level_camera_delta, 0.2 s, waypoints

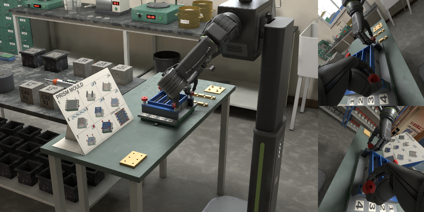R 164 898 2167, 2 100 1, -78 2 -62, 21, tips 4 23 103, 20 55 104, 6 58 105, -8 34 53, -18 33 48. L 76 897 2010, -1 100 -1, -8 -1 -100, 19, tips 22 -24 104, 19 -57 105, 2 -54 104, -8 -34 52, -17 -33 47. Base. Camera 1815, 0 41 91, 100 1 0

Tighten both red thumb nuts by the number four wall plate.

R498499501500549503482t514534484i498484494m499481492r500500499l501500498 L500499500501546499483t493467484i498520493m502513494r500500498l500500498 B500500500
